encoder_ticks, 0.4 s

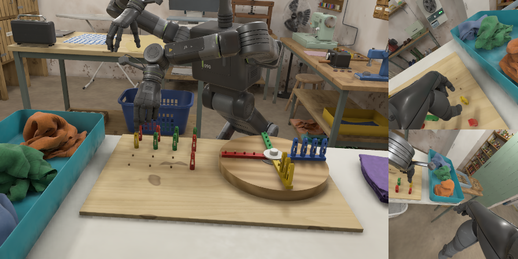R joints 136 53 -89 121 -90 90 -112, 437 -187 273, 0 0 -100, 100 0 0, 96, tips 15 -12 123, 21 106 124, 4 106 125, -13 107 122, -28 104 102. L joints 118 17 -113 84 71 -76 110, 632 83 95, 9 -12 -99, -80 -60 0, 22, tips 15 -21 125, 15 -73 126, 7 -43 74, -10 -40 66, -21 -39 59. Torso joints 187. Base. Camera 1253 773 510, -72 -55 -42, -62 78 4
3593,2652,1031,3422,1024,3077,770,96,15,-12,123,21,106,124,4,106,125,-13,107,122,-28,104,102,3391,2246,759,3008,2859,1183,3302,22,15,-21,125,15,-73,126,7,-43,74,-10,-40,66,-21,-39,59,187,0,0,2048

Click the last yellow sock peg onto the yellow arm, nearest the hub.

3593,2653,1031,3422,1024,3076,770,96,15,-12,123,21,106,124,4,106,125,-13,107,122,-28,104,102,3379,2232,763,2993,2853,1189,3305,22,15,-21,125,15,-72,126,7,-43,74,-10,-40,66,-21,-39,60,187,0,0,2048
